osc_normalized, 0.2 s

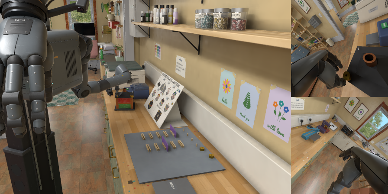R 479 -501 529, -1 0 -100, 50 -87 -1, 96, tips 17 -13 122, 29 106 123, 6 107 125, -18 107 121. L -16 695 125, 0 1 -100, 97 -26 0, 32, tips 14 -19 124, 25 -68 124, 6 -68 125, -13 -40 67. Base. Camera 741 -761 660, -31 89 -32, 94 33 0

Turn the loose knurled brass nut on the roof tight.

[0.000, 0.000, 0.000, 0.000, 0.000, 0.000, -1.00, 0.000, 0.000, 0.000, 0.000, 0.000, 0.000, 0.000, 0.000, 0.000, 0.000, 0.000, 0.000, -0.063, 0.034, 0.004, 0.000, 0.000, 0.000, 0.41, 0.001, -0.014, 0.000, 0.000, 0.000, 0.000, 0.000, 0.000, 0.000, 0.000, 0.000, 0.000, 0.000, 0.000, 0.000]
